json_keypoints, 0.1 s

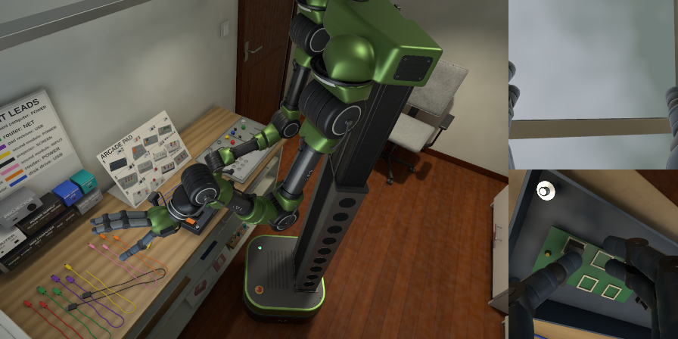R 408 -105 58, -4 14 -99, -15 98 14, 19, tips 0 -19 145, 12 17 146, -12 17 147. L 563 488 565, 87 48 -12, -11 -6 -99, 126, tips 0 75 145, 12 -74 147, -12 -74 147. Base. Camera 277 833 1184, -3 -70 -72, -100 -3 7
{"right": {"points": [412.7, -121.7, 176.3, 410.7, -124.3, 54.8, 404.8, -86.5, 60.2], "thumb": [0.0, -18.6, 145.0], "index": [11.5, 16.9, 146.5], "middle": [-11.5, 17.3, 146.7]}, "left": {"points": [459.0, 430.7, 579.9, 555.4, 483.6, 492.5, 571.4, 492.2, 637.5], "thumb": [0.0, 75.2, 145.4], "index": [11.5, -74.1, 146.5], "middle": [-11.5, -74.1, 146.5]}, "base": [0.0, 0.0, 0.000]}

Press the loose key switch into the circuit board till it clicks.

{"right": {"points": [412.1, -120.5, 163.0, 412.5, -123.3, 41.5, 406.6, -85.5, 46.7], "thumb": [0.0, -18.7, 144.9], "index": [11.5, 16.3, 146.6], "middle": [-11.5, 17.1, 146.7]}, "left": {"points": [460.5, 430.6, 579.4, 556.9, 483.5, 492.0, 573.1, 492.0, 636.9]}, "base": [-0.1, 0.0, 0.000]}
